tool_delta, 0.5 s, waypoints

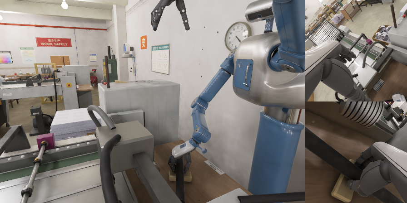R 171 703 896, 1 100 2, -100 1 8, 36, tips 24 40 176, 29 98 178, 6 97 179, -18 97 173, -39 94 155. L 94 -142 899, 0 100 0, 100 0 4, 136, tips 21 16 175, 30 -148 177, 6 -149 178, -18 -150 173, -40 -147 146. Camera 1725, 0 27 96, 100 1 0

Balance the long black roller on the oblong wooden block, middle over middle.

R500498506500500500487t500499500i500500500m500501500r500501500l500499500 L500500500500500500500
